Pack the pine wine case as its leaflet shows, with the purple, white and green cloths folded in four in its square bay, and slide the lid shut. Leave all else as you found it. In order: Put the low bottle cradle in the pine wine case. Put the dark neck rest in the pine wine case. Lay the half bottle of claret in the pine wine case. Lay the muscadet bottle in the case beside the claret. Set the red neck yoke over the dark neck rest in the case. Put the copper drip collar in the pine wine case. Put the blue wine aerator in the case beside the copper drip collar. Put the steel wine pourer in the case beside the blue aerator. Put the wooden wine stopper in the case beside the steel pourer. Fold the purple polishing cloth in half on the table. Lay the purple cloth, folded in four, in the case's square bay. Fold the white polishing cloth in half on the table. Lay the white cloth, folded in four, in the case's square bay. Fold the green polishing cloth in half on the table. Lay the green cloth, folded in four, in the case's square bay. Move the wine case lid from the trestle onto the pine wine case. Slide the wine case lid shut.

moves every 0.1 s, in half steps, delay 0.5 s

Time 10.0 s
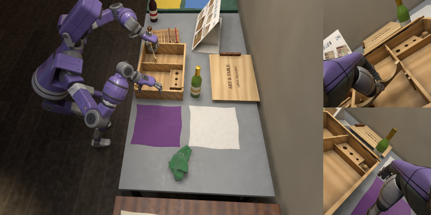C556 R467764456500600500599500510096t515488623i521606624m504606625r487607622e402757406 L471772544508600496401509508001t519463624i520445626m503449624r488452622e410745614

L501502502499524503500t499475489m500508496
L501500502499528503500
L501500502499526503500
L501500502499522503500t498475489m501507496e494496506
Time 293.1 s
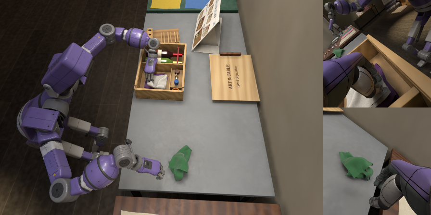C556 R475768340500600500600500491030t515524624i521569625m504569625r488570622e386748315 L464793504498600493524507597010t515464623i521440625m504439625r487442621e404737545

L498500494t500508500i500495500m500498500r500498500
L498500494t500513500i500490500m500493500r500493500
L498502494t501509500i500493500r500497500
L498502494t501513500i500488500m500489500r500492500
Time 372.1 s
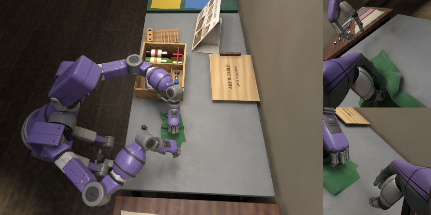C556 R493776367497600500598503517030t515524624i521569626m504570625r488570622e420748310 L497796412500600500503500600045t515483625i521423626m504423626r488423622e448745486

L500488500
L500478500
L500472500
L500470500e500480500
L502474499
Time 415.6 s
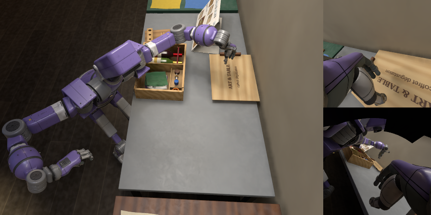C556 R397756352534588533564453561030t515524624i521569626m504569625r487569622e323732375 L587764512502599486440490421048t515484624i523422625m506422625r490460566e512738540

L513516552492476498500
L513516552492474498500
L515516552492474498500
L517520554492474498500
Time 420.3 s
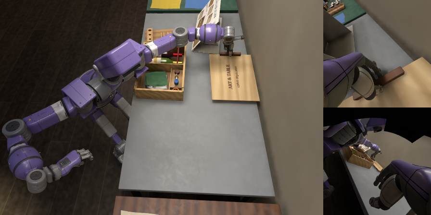C556 R397756352534588532564453561030t515524624i521569626m504569625r487569622e323732375 L600791550515595474490475404013t516466623i528439624m505438624r490459558e514741538

L500498500
L498496501
L497492499
L497486499
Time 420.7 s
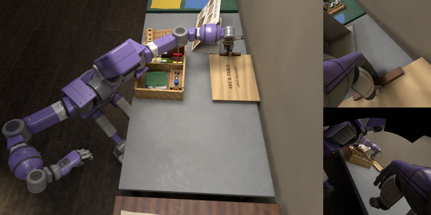C556 R397756352534588533564453561030t515524624i521569626m504569625r487569622e323732375 L600791550515595474489475404013t515466623i518439624m505438624r490458556e514741538

L497482499
L496480498
L496480498497498499500
L497482499
L497488499t506455472i502522490r500499500
L499492498496500501500
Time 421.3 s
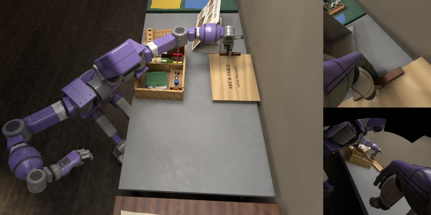C556 R397756352534588532564453561030t515524624i521569626m504569625r487569622e323732375 L600789550515595474489475404013t515466623i518439624m505438624r490458556e514741538

L500494500
hold
L499498498494500499500
L499498498
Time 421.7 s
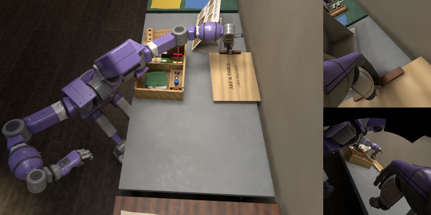C556 R397756352534588532564453561030t515524624i521569626m504569625r487569622e323732375 L599785550516595474490476404013t515467623i518439624m505438624r490458556e513740539

Lt505455471i503522490
hold
hold
L498496501t505455472i504523490
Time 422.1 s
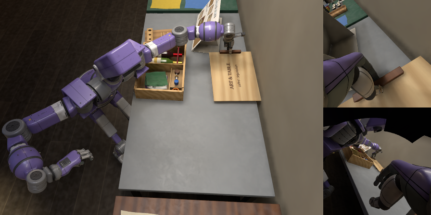C556 R397756352534588532564453561030t515524624i521569626m504569625r487569622e323732375 L599785550515595474490475404013t515467623i517439624m504438624r490457556e513740539

L496496501
hold
Li499520492
L500498500i498518492
hold
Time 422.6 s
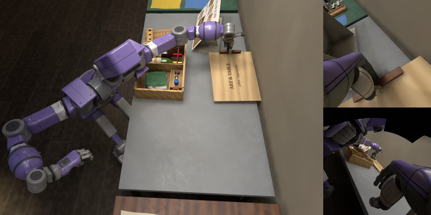C556 R397756352534588532564453561030t515524624i521569626m504569625r487569622e323732375 L599785550516595473490475404013t514467623i517439624m504438624r490457556e513740539

hold
L496494498494500502500
L495490496
L494486494
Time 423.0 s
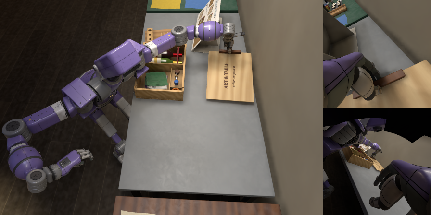C556 R397756352534588532564453561030t515524624i521569626m504569625r487569622e323732375 L599785550516595473490475404013t511466623i521440624m505437624r490457556e513740540

L493484493495500503500
L493482490493500504500t509455472i499519492
L494480487492500503500
L491478489492500503500
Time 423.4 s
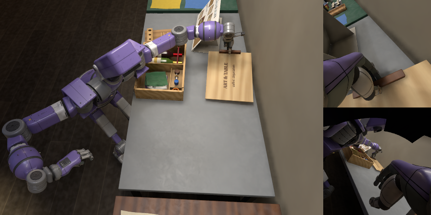C556 R397756352534588532564453561030t515524624i521569626m504569625r487569622e323732375 L599784549515595472490474404013t511467623i521440624m505437624r490457556e513740540

L491478489492500503500
L491480489492500503500
L492482488492500503500
L494484492
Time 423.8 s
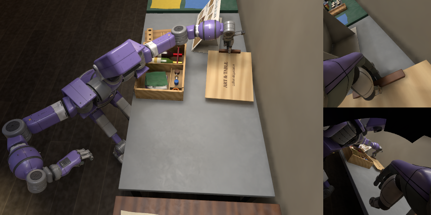C556 R397756352534588532564453561030t515524624i521569626m504569625r487569622e323732375 L597780547514595471490472404013t512467623i522440624m505437624r490457556e513739539

L496486493494500502500t509455472i498518493m500523488
L495488496
L496492498
Lt510455471i499520492m502522489
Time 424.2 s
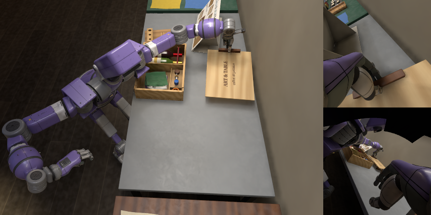C556 R397756352534588533564453561030t515524624i521569626m504569625r487569622e323732375 L595776545512594468491469405013t512467623i522440624m505437624r490457556e513738540

hold
hold
L495494496496502501500
L493490493496504501500i496517493m498523488
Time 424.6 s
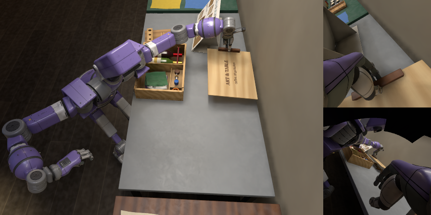C556 R397756352534588532564453561030t515524624i521569626m504569625r487569622e323732375 L595774544512594468491469406013t513467623i521439625m502438624r490457556e513738540

L492484488494506499500
L490480485496508498500
L487476480496510498500
L484472477496512498500t509454471m495524487
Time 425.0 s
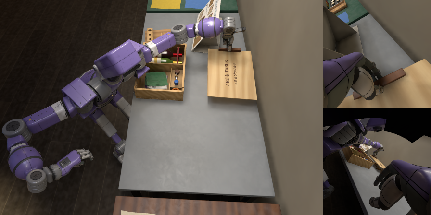C556 R397756352534588533564453561030t515524624i521569626m504569625r487569622e323732375 L594774543511594467490468406013t513467623i525440624m507437624r490457556e513738540

L481466472495514496500
L481466467493516497500
L488474467494518499500
L493482468496520501500t511454470m495525486
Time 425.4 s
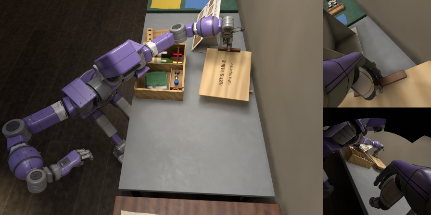C556 R397756352534588532564453561030t515524624i521569626m504569625r487569622e323732375 L592770540511594467483469406013t513467623i525441624m510437624r490457556e511738542

L496488469496518501500
L497488466496518501500
L497490466494518502500
L497490466494518502500
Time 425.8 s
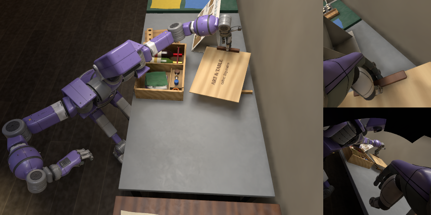C556 R397756352534588532564453561030t515524624i521569626m504569625r487569622e323732375 L589764533509593465471469409013t513467623i525441624m509437624r490457556e508738545

L497490466496518501500
L497490463497520502500t511454469i496518492m497524487
L496490462497520502500
L495490460496518501500
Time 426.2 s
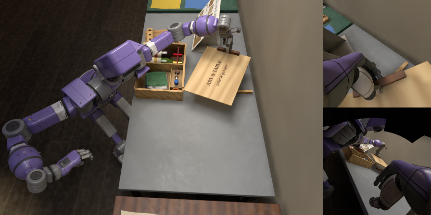C556 R397756352534588532564453561030t515524624i521569626m504569625r487569622e323732375 L588762526505593463460468414013t514467623i525440624m508437624r490457556e509738545

L494490463496518501500m498523488
L496490462497518502500
L502492460497518502500
L506494462497520502500
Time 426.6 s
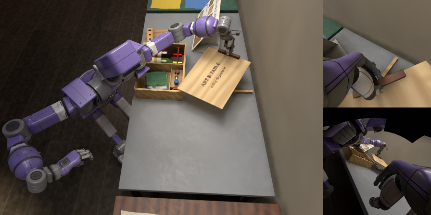C556 R397756352534588532564453561030t515524624i521569626m504569625r487569622e323732375 L587760518500593463448469421013t515467623i525440624m507437624r490457556e510737543

L509496463497520502500
L511498462497518502500m496525487
L511498462497518502500
L511498462497518502500
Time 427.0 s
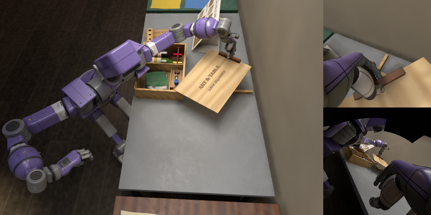C556 R397756352534588532564453561030t515524624i521569626m504569625r487569622e323732375 L587758509496593463437469429014t516467623i526440624m508437624r490457556e512737541

L509498463497518502500
Re500502500 L508498461498518504500t510453469m498523488e512490478
L507498460498518504500e512490478
L507496457497518502500e512494475
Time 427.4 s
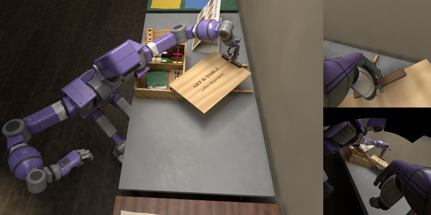C556 R397756352534588532564453561030t515524624i521569626m504569625r487569622e323732375 L589758501491593464427469439014t516467623i526440624m508437624r490457556e514736537

L507500457497518502500i495519492m500522489e511496476
L504498456498518504500i495520492m501520490
L503496457498518504500
L503498457497518502500t505453469m497522488
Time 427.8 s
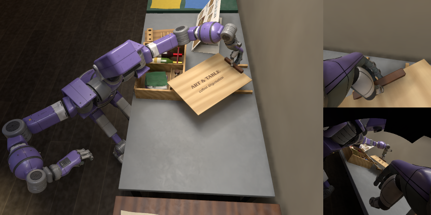C556 R397756352534588532564453561030t515524624i521569626m504569625r487569622e323732375 L591758492485593466419469449014t516467623i525439624m505438624r490457556e517735532

L502498460497518502500m495523487
L501498466498514504500
L500498471498512504500t506453469m498522489
L499498474498510504500
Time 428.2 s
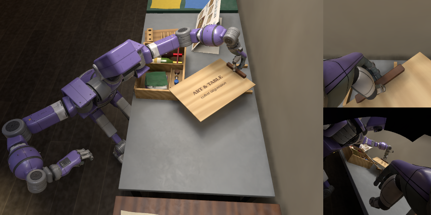C556 R397756352534588532564453561030t515524624i521569626m504569625r487569622e323732375 L592758483481593469413469461014t521467624i524439624m510438624r490457556e520734527

L499498481498506504500
L499498488498504504500
L499498496t505453469m496523487
hold
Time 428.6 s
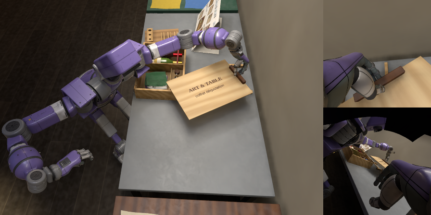C556 R397756352534588533564453561030t515524624i521569626m504569625r487569622e323732375 L592758475477593471409469471014t519467624i523439624m507438624r490457556e522733522

hold
Lm499522489 B500499501
B499496504
B497492509
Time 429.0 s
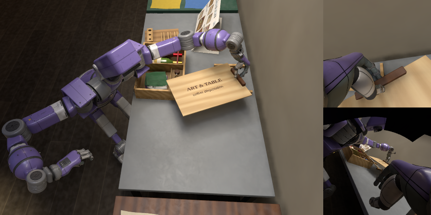C556 R397756352534588533564453561030t515524624i521569626m504569625r487569622e323732375 L592758472476593471408469475014t517467623i524439624m508437624r490457556e523733520

B496488514
L496496501499502503500t505453469i497519492m495523488 B495484519
B494480523
B493477527
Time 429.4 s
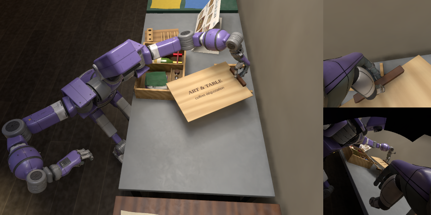C556 R397756351534588533563453562030t515524624i521569626m504569625r487569622e323732374 L592759473476593471409469474014t519467624i523439625m508438624r490457556e522733520

B492473530
B492471534
B491468537
L500498500 B490466540
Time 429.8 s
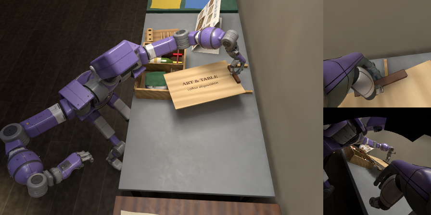C556 R398756347531588535559453566030t515524624i521569626m504569625r487569622e323732367 L584758481478593470410469469013t514466623i524440624m509437624r490457556e513733523

L499496498499500506500 B490464541
B490463542
L499498498 B490463543
B490462544
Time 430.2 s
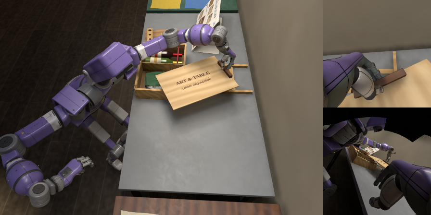C556 R399756341528588537553453571030t515524624i521569626m504569625r487569622e323732352 L573758491481593468413469461014t515467623i524440624m508437624r490457556e496733527

Lt510453469i497518492m497524487 B489461544
B489462544
B490463542
Lm500522489 B491465540
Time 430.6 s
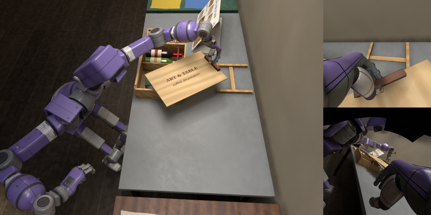C556 R402756332523588541543453577030t515524624i521569626m504569625r487569622e325732333 L555758503485593466419468450014t515467623i524440624m508437624r490457556e475733529

B491467538
Lm501519491 B491470536
B492472532
B492475529
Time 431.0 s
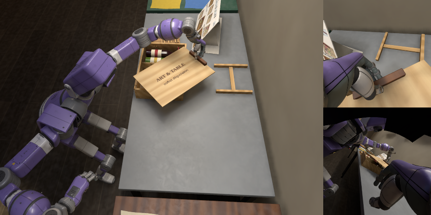C556 R407756322517588544532453583030t515524624i521569626m504569625r487569622e330732314 L533758515490593464428468439013t518467623i524439624m504439623r490457556e453733528

Lt505453469i496520492m506517493 B493478526
B495481522
Lt502454469i496522491m505517492 B496485517
Lt501454469m501521488 B497490512
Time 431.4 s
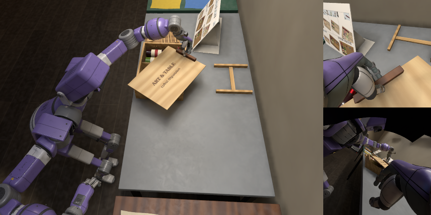C556 R411756317512588545523453585030t515524624i521569626m504569625r487569622e336732300 L518758520493593464434469432013t519467623i524438624m499439623r490457556e434733526

B498494508
hold
hold
Lt505455470i498522491m505520490
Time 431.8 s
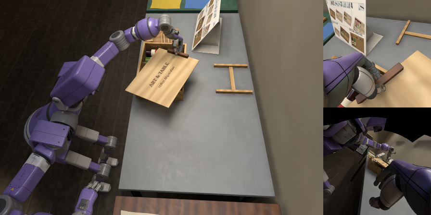C556 R415756313509588546518453586030t515524624i521569626m504569625r487569622e341732291 L507758523496593463439469427014t521466623i523437625m506437625r490457556e423733523

hold
hold
Lt501455470
Lm495523488
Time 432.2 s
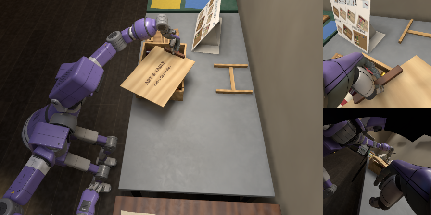C556 R415756313509588546517453587030t515524624i521569626m504569625r487569622e342732289 L505758524496593463440468427013t519466623i522437625m500440623r490457556e421733523

hold
Li499519492m494525487
Lt514456472i499517493m493527486
L500498500t518457472i498514494m493528484
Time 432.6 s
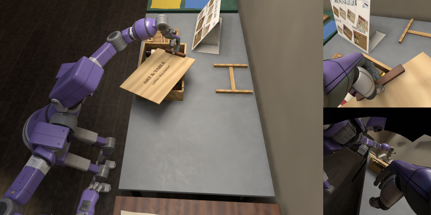C556 R415756313509588546517453587030t515524624i521569626m504569625r487569622e342732289 L505758524496593463440468427014t516466623i522438624m510437625r490457556e421733522

Lt522458472i498508496m494530483
L502500499501500504500t525458472i498507497
L503504498502500506500t527459473m495532482
L505506497503500508500
